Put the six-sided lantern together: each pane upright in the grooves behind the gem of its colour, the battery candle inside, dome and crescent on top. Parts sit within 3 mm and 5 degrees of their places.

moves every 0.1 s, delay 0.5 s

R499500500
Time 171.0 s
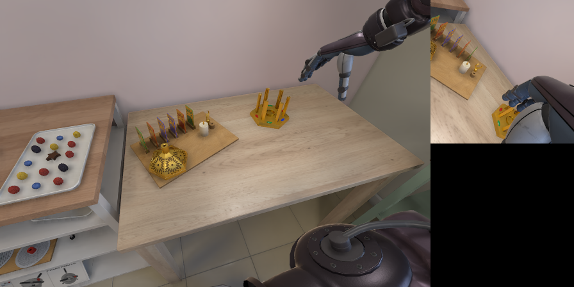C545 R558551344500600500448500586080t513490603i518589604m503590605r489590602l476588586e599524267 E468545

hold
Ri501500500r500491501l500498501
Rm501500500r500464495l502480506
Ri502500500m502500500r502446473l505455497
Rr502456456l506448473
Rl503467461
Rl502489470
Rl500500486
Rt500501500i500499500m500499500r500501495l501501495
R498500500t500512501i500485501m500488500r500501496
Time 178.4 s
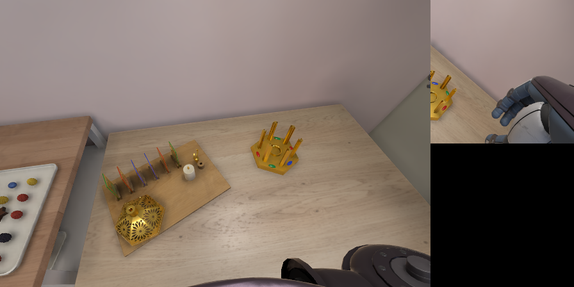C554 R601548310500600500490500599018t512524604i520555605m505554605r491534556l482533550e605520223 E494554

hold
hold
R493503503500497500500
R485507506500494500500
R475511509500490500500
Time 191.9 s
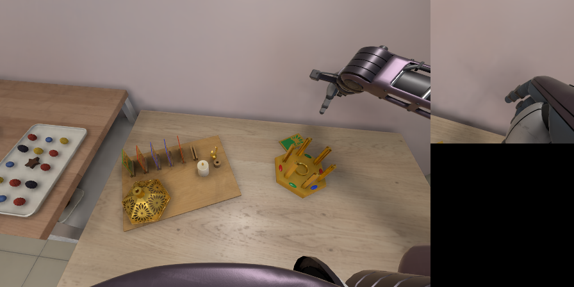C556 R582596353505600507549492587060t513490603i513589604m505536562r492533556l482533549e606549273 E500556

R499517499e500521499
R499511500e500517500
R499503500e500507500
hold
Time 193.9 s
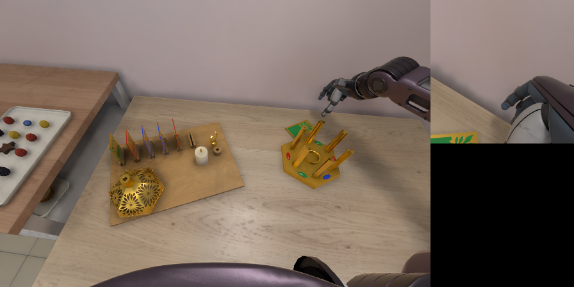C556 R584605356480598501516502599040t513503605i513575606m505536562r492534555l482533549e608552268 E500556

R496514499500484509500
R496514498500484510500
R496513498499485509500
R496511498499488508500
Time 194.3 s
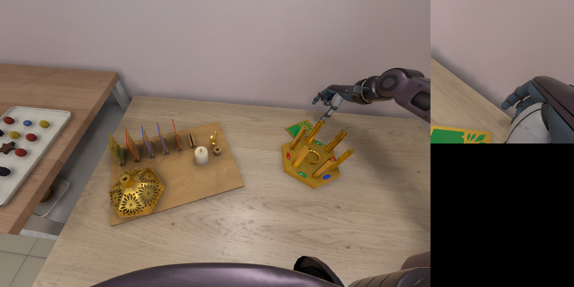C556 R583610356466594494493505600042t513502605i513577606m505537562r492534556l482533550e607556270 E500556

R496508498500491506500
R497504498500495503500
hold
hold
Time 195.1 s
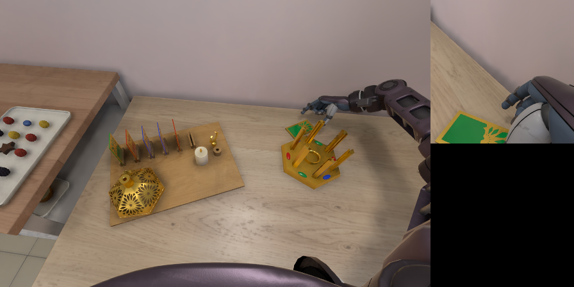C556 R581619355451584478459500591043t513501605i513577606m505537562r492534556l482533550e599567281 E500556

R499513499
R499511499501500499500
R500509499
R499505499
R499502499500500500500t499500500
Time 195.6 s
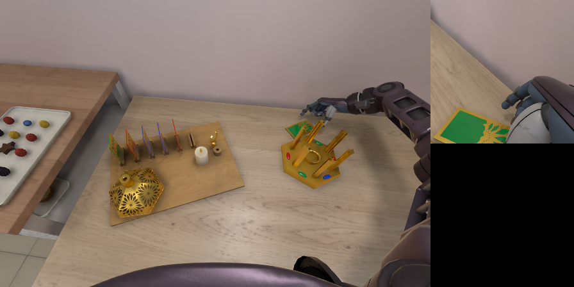C556 R581622355451585478459501591043t513501605i513577606m505537562r492534556l482533550e598569282 E500556

Rt499502500i500498500
Rt499507500i500493500m500500498r500500498l500500498
Rm500500497l501500498
Rt499507500i500493500r500500497
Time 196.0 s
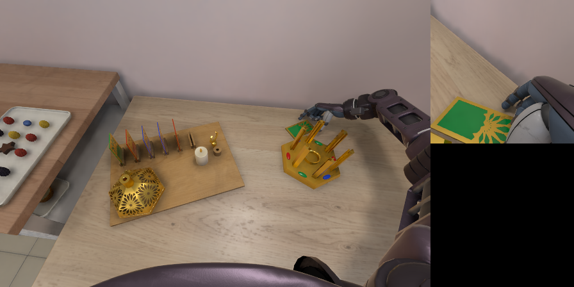C556 R581627355452585478459500591043t513501605i513577606m505537562r492534556l482533550e596572283 E500556

Rt499507500i500493500m500500497l501500498
Rt499507500i500493500r500500498
Rt499507500i500493500m500500497r500500498l500500498
R499501499500500499500t499507500i500493500r500500498l500500498
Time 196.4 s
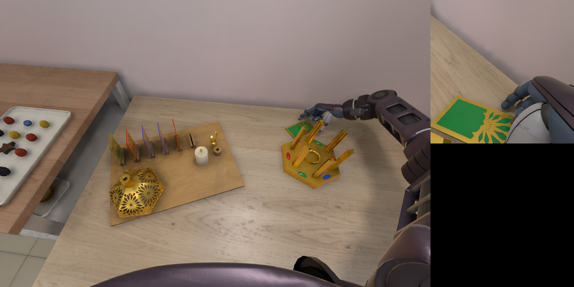C556 R581627355452585478459500591040t514503605i513575606m505537561r492534555l482533549e596572283 E500556

R499496499502500495500t498507499i499493499m500500497r500500498e508491494
R498491499504500490500e515483488
R497488498505500488500t499508499i500493499m500501498r500501498l500501499
R496486497506500488500t500507499i501493499
R496486498506500489500t500502501i500497501m500500508r500500506l500500505
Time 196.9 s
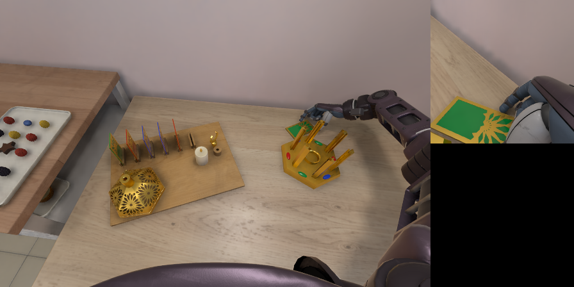C556 R581627355452585479459500591031t515509605i514570606m505537557r492534552l482533546e596572283 E500556

R498491499504500493500t499502501i499498501
Rt499502501i499498501
Rt500504500i500495500
Rt500506500i500494500
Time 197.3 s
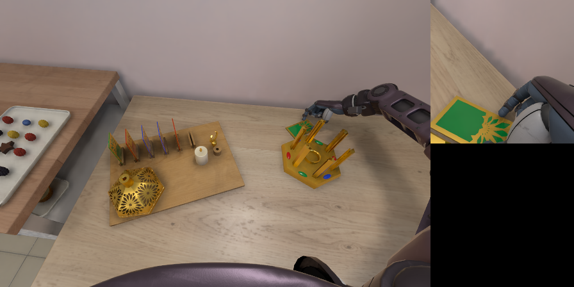C556 R581623354464592484459500591019t513517604i513562605m505537554r492534550l482533545e601566279 E500556

Rt500505500i500494500
Rt500505500i500494500
Rt500505500i501494500
Rt500505500i501494500
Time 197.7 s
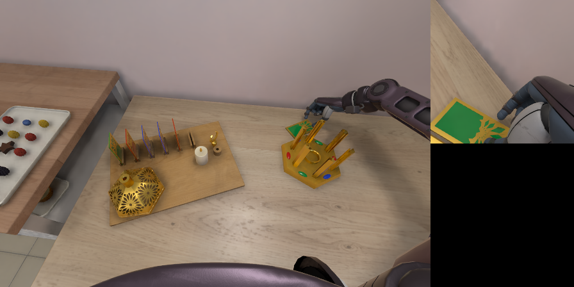C556 R581621354472595488459500591014t512520605i513558606m505537562r492534556l482533550e604562275 E500556

Rt500505500i501494500
Rt500505500i501494500
Rt500498500i500499500
Rt500484500i499519500
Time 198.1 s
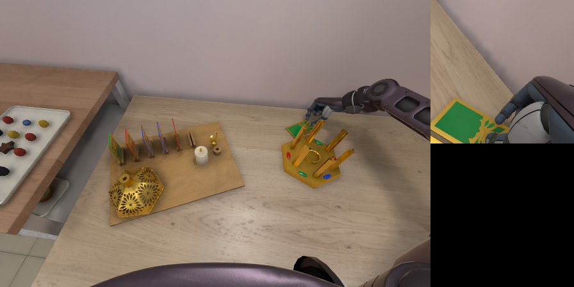C556 R581621354472595488459500591005t513526605i513551606m505537562r492534556l482533550e604562275 E500556

Rt500471500i498532500
Rt500473500i499530499
Rt500483499
hold
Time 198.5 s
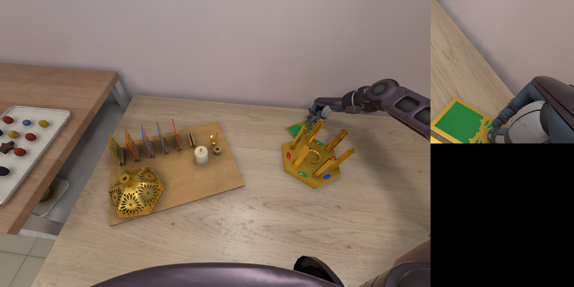C556 R581621354472595488459500591000t513532605i514543606m505537562r492534556l482533550e604562275 E500556

hold
R500501499499500502500
R500503500497500506500
R500506500496500510500
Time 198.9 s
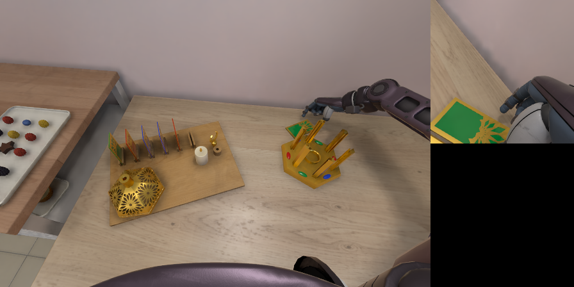C556 R581621354472595488459500591037t513505605i513574606m505537562r492534556l482533550e604562275 E500556

R501509500495500511500
R500509500496500510500
R499507499498501507500
R500506499499501503500
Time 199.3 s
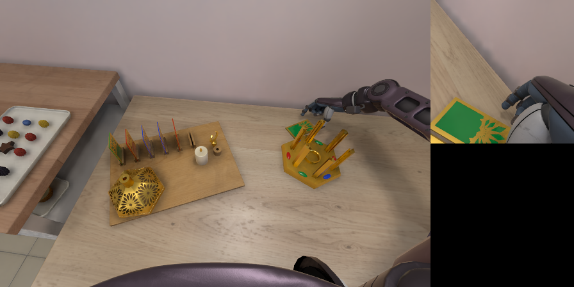C556 R581621354470594487459500591043t513501604i513577606m505537562r492534556l482533550e604563276 E500556

R500506499499500501500
R499505499
hold
hold
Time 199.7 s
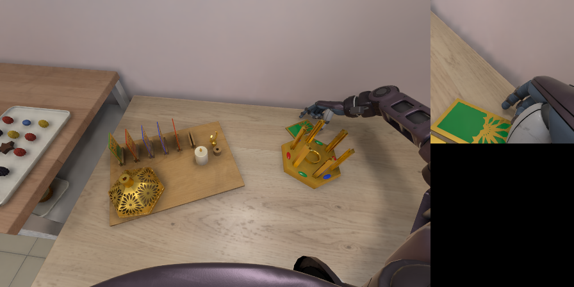C556 R581625354456588481460499591043t513501604i513577606m505537562r492534556l482533550e600568280 E500556

Rt499506500i500496500
hold
Ri500496500
Rt499506500i500496500
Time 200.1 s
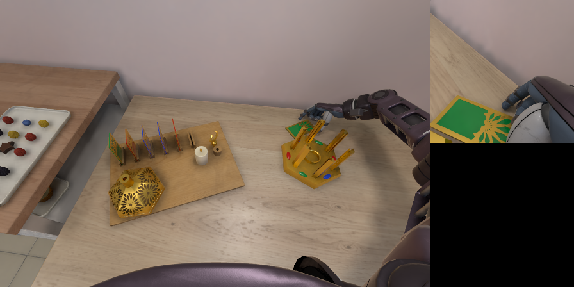C556 R581627354454586480460499592043t513501604i513577606m505537562r492534556l482533550e598570281 E500556

Ri500496500
Ri500495500
Rt499505500i500495500
Ri500495500
Rt499505500i500495500
Rt499505500
Rt498505500i499495500
Rt498505500
Rt499501500i500499500
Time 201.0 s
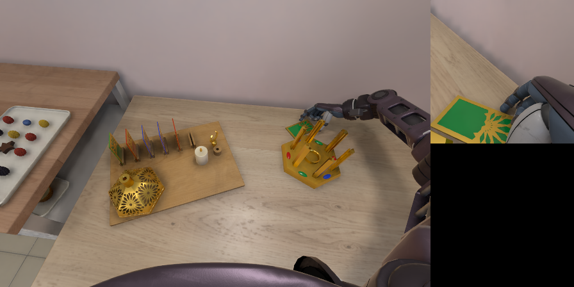C556 R581627354454586480460499592035t514506604i513571605m505537562r492534556l482533550e598570281 E500556

Rt499506500i500495500m500500499r500500499l500500499
Rt499509500i500492499m500500497r500500497l500500498
Ri500492499
Rt499509499i500492499m500500497l501500498
Rt499510499i501491499m500500497r500500498l501500498
Rt499509499i501492499r500500498
hold
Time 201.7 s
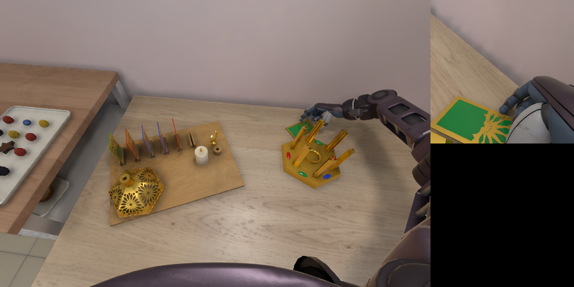C556 R581627354454586481460499592030t514509604i513568606m505537562r492534555l482533549e598570281 E500556

Rm500500497r500500498l500500498
hold
hold
R498497499502500494500m500500498r500501498l500501498
R497491499505500489500
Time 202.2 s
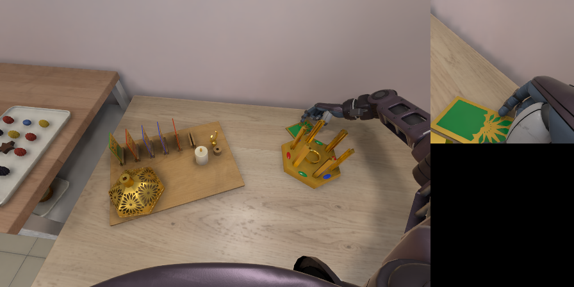C556 R581627355453586481460499592024t515514605i513564605m505537557r492533551l483533546e598570281 E500556

R497486498506500488500t499507499i500493499m500501498
R497484498506500488500t499504500i500496500m500501500r499501499l500501500
R497485498505500488500i500497500m500500502r499501501l500500501
R497487498505500488500m500499503l500500502
R496488499506500488500m500499503r500500502
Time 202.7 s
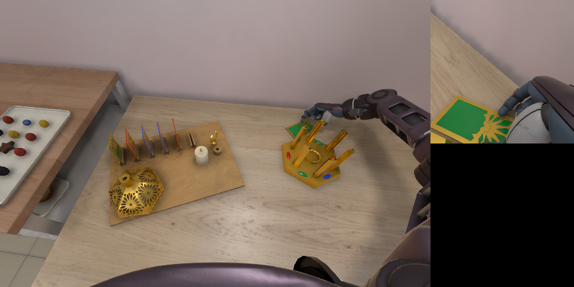C556 R581626354459589482460500592024t514514605i513564605m506537554r492534549l482534544e601567278 E500556

R495489500506500488500
R496489500505500488500e503486498
R495490500505500488500e502486499
R495491500505500488500e502491497
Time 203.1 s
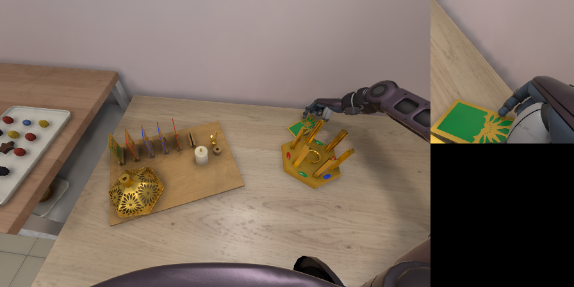C556 R580621354473596489460499592024t513514605i513564605m506538554r492535548l482535544e604562275 E500556

R495492500505500488500
R495492500505500488500
R495492500506500488500
R495493500506500488500
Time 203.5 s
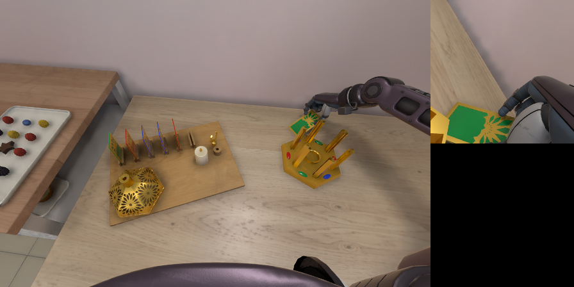C556 R580616354492600497460499592023t513514605i513564605m505537557r492535550l482534545e606556272 E500556

R495493500505500488500
R494493500505500488500
R494493500505500488500
R495494500506500488500
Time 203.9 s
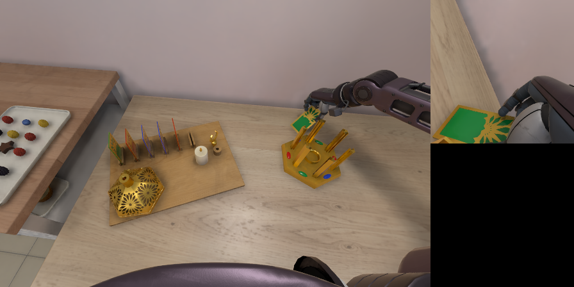C556 R578612355510599505460500592023t513514605i513564605m505537557r492535550l482534545e607553271 E500556

R495496500506500488500
R494497500505500487500
R494497500505500488500
R497498500503500493500
